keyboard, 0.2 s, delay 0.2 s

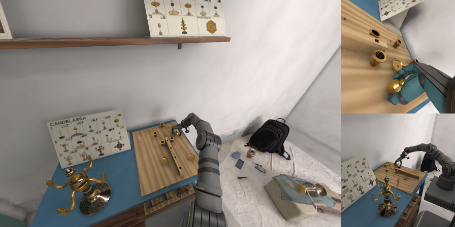R 51 680 653, 0 100 0, -91 0 41, 39, tips 13 13 104, 20 66 105, 5 65 105. Base. Camera 707, 0 59 81, 100 0 0

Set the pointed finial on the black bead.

> x11 thumb 0 2 0 index 0 -2 0 middle 0 -1 0
